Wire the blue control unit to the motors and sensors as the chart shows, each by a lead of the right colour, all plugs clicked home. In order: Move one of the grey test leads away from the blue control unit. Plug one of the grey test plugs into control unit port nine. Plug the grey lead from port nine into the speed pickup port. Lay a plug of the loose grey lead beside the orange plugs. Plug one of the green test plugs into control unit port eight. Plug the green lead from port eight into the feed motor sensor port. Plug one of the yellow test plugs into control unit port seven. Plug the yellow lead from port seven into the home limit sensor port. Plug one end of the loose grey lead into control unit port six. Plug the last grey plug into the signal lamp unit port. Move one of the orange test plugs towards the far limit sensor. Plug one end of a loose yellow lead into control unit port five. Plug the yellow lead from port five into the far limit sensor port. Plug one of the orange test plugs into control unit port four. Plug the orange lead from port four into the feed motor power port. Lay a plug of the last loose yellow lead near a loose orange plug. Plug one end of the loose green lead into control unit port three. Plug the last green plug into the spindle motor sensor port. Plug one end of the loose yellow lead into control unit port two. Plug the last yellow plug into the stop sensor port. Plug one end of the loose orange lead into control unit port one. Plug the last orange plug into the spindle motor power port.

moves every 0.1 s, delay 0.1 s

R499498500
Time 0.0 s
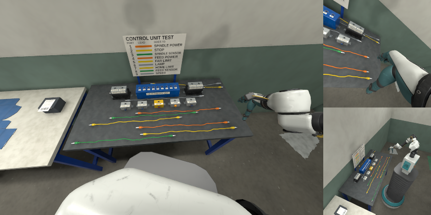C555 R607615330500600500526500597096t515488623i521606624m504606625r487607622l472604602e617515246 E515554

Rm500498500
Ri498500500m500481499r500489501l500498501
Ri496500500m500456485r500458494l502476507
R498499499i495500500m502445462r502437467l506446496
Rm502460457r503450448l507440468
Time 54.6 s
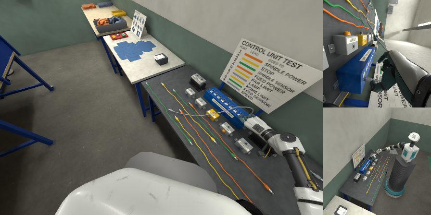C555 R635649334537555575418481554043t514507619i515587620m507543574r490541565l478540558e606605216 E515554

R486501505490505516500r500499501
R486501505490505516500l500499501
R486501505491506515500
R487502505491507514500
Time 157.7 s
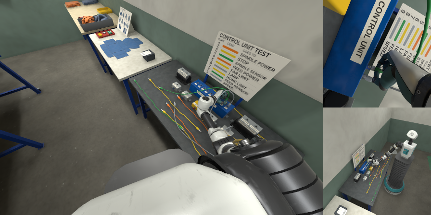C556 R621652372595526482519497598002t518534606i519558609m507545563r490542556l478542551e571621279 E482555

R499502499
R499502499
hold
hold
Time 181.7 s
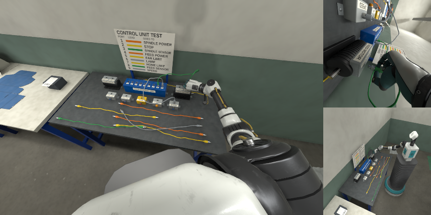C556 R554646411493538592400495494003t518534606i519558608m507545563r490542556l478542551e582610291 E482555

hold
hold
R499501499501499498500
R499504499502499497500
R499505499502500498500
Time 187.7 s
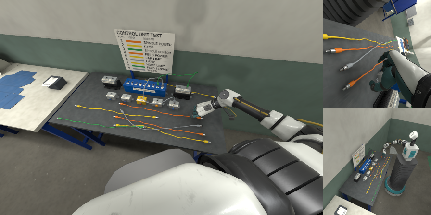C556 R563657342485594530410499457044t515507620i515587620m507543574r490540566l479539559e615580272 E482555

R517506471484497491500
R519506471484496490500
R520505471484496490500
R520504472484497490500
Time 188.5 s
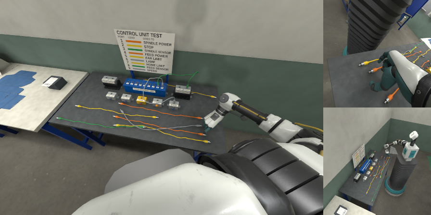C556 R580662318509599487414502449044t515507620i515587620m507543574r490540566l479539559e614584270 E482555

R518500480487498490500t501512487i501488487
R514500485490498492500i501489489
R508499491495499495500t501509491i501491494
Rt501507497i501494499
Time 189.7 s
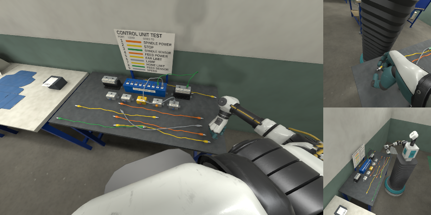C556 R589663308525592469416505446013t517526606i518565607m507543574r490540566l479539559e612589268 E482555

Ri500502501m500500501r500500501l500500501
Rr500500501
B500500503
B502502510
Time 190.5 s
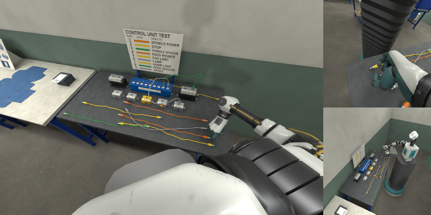C556 R589663308525592469416505446014t517526606i518567608m507543575r490540566l479539560e611589268 E481555

B511510562
B511511569
B512511573
B513512577
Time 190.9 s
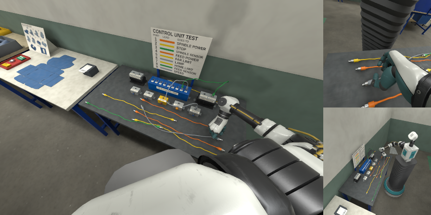C556 R589663308525592469416505446014t517526606i518567608m507543575r490540566l479539560e613589264 E482555

B514513579
B513513579
B513512578
B513512576
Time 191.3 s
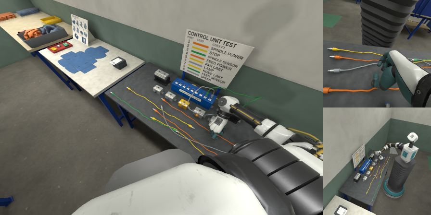C556 R589663308525591469416505446014t517526606i518567608m507543575r490540566l479539560e613589264 E482555

B512511570
B511510563
B509509556
B508507546
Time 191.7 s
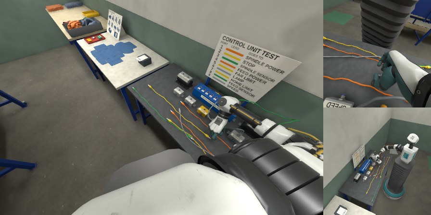C556 R589663308525591469416505446014t517526606i518567608m507543575r490540566l479539560e613589265 E482555

B506505536
B505504525
B502502513
hold
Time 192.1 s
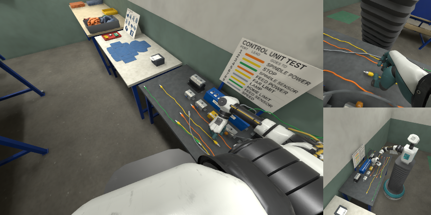C556 R589663308525591469416505446014t517526606i518567608m507543575r490540566l479539560e612589267 E482555

hold
hold
hold
hold
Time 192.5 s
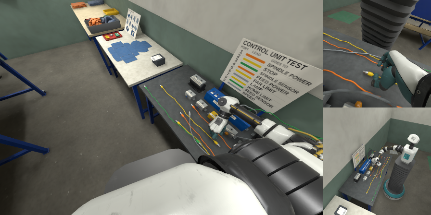C556 R589663308525592469416505446014t517526606i518567608m507543575r490540566l479539560e612589268 E482555

hold
R500510499
R501522498500500499500
R500525498
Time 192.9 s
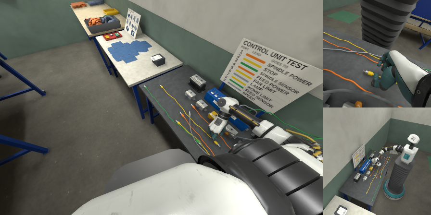C556 R590666308525592469416505446014t517526606i518567608m507543575r490540566l479539560e611591267 E482555

R500521499
R500512500
hold
R499499500
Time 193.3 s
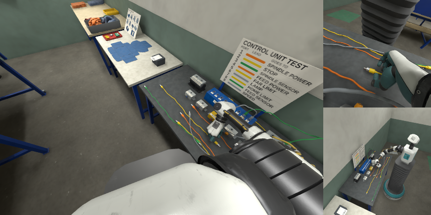C556 R590674307526591469416505446014t517526606i518567608m507543575r490540566l479539560e604601266 E482555

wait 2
R502502495499498500500t501501500i500498499
R504507490499496500500t501505499i501495498m500500498r500500498l500500498
R503511490500496500500t500502499i500498499m500500499r500500499l500500499
R502511494500497499500t501506498i501495498m500500498r500500498l500500498
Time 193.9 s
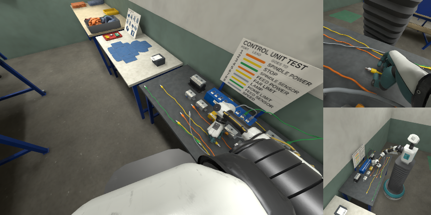C556 R591676305527591469418505443011t517528606i518565607m507543574r490540566l479539559e603602264 E482555

R500510498t500499501i499502501m500500501r500500501l500500501
R499509500
R499507500500500500500
R499505500
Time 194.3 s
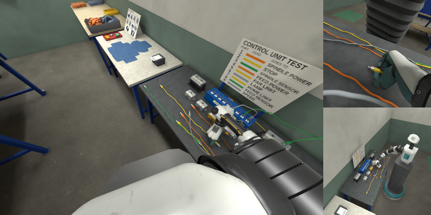C556 R592681304528591469419505441010t518529606i518565607m507543574r490540566l478539559e599607263 E482555

R499502500
hold
hold
Rt500505500i500496501
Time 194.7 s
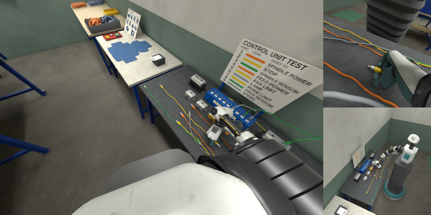C556 R592682304528591469419505441010t517529606i518565607m507543574r490540566l478539559e598608264 E482555

hold
Ri500496501
Rt500502500i500495501
Rt500501498i500496498
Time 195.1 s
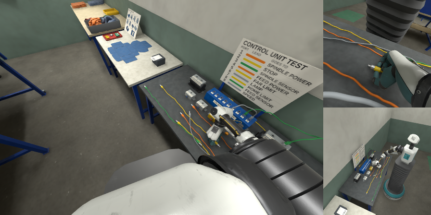C556 R592682304528591469419505441004t517533607i518561608m507543574r490540566l478539559e599608264 E482555

R500500500t501511493i502488493m500500498r500501498l501500498
Rt503520487i504482487m500500497r500500497
Rt502517491i503485491m500500497r500500497l501501497
Rt502515493i503485493m500500497r500500497
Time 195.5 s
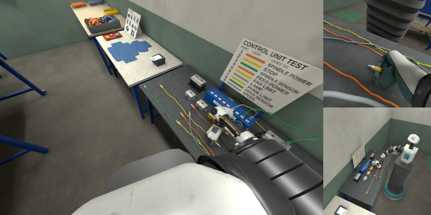C556 R592683304528591469419505441002t518535605i519559606m507543571r490540563l479539557e598608263 E482555

Rt502513494i502487494m500500497r500500497l501500498
Rt501509496i501491496m500500497r500500497l500500498
Rt501512494i502488494m500500497r500500497l500500498
Rt501512494i502489494m500500497l500500498
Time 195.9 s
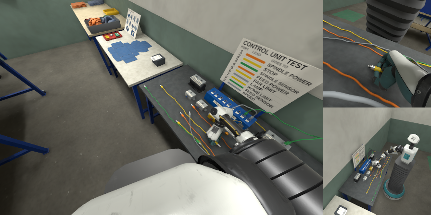C556 R592683304528591469419505441002t518534606i518559607m507543568r490540560l479540555e598608264 E482555

Ri502488494m500500497r500501497l500501498
Rt502515492i503486492m500500497l500501498
R499498500t502517491i503484491m500501498l500501498
R499496500t503519489i504482489r499501499
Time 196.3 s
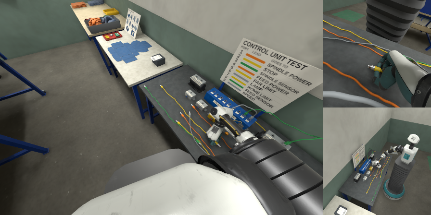C556 R592683304528591469419505441002t517534605i519559607m507544564r490541557l478541552e598608264 E482555

R499494500t503515492i503485492m500501498r499501499l500501499
R499492500t502511495i501490495m500501498r500501498l500501499
R499491500t502509496r500501499
R499490500i502491495r500502499
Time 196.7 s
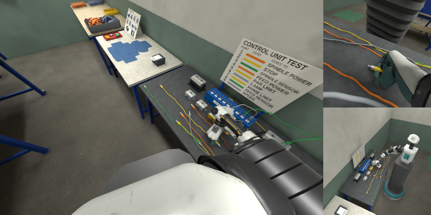C556 R592681304528591469419505441003t518534606i518559607m507545562r490542556l478542551e600607263 E482555

R499491500t501510495m500500501
R499492500
hold
R499497500
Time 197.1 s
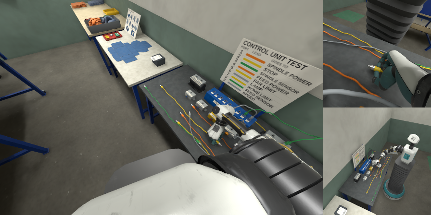C556 R592678304528591470419505441003t518534606i519559607m507545563r490543555l478542550e602604263 E482555

hold
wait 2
R497493504
R493487508
R491482511
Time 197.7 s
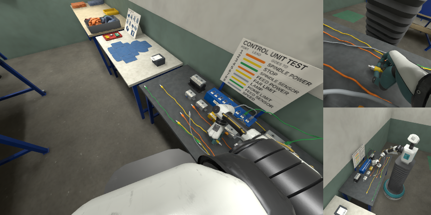C556 R591675306528591470419505441003t518534606i519559607m507545563r490544555l478542550e603603265 E482555

R490481512500501499500
R491482511501503495500
R492484508502505492500
R495486504502508488500
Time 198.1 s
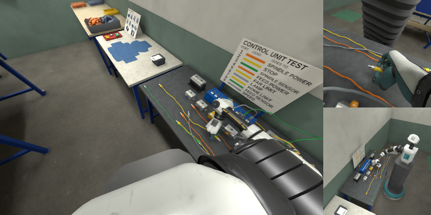C556 R587668310532590470418511445003t518534606i519559607m507545563r490544555l478542550e604601267 E482555

R498489502503510486500
R499490503504511485500
R500489503504511484500
R501488504504510484500
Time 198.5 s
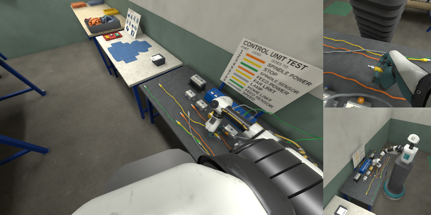C556 R588664311546582467415532459003t518534606i519559607m507545563r490544555l478542550e606599266 E482555

R502487505505510485500
R503486505505511485500
R504486505505511485500
R505486506506511485500
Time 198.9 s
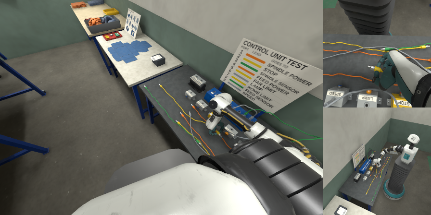C556 R590659313557574465418550473003t517534605i519559607m507545563r490544555l478542550e607597266 E482555

R506485507506511485500t502509496i501490494
R507485507506511486500
R507484508507511486500
R508484509508511486500
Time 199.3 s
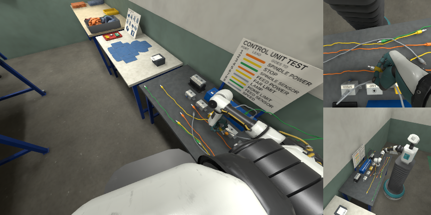C556 R593653315566564461428568491003t518534606i518559607m507545563r490544555l478542550e608595267 E482555

R509484509508511486500
R510484509508511486500
R511483510508510486500
R511483511509510487500
